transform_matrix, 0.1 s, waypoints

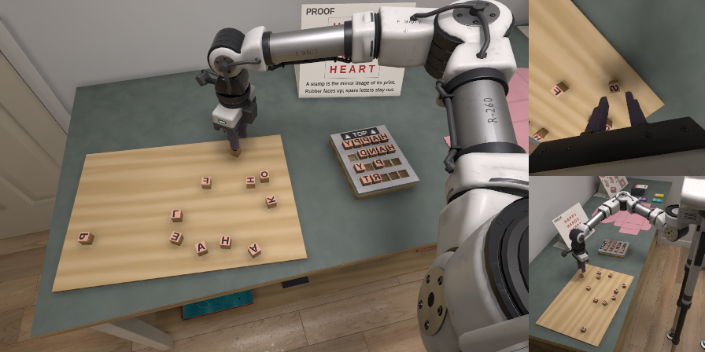R 725 154 69, -1 0 -100, 79 -61 -1, 31. Base. Camera 244 208 612, 55 -13 -83, -24 -97 0
matrix: 0.607 0.795 -0.008 0.725 0.795 -0.607 -0.001 0.154 -0.006 -0.006 -1.000 0.069; gripper: 0.031
base: 0.000 0.000 0.000

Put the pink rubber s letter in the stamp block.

matrix: 0.637 0.771 -0.001 0.729 0.771 -0.637 0.003 0.164 0.002 -0.003 -1.000 0.060
base: -0.001 0.000 0.000
